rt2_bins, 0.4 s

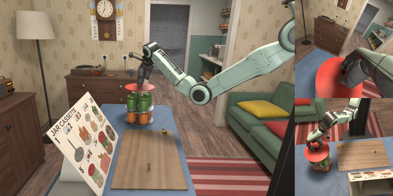R 645 -447 257, 23 -3 -97, -8 -100 1, 20, tips 20 36 148, 31 74 150, 8 77 149, -14 52 67. Base. Camera 599 692 563, 0 -94 -33, -100 -1 2

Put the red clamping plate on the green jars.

0 128 128 112 125 126 130 244 128 128 128 128 128 128 128 128 128 128 128 128 128 128 128
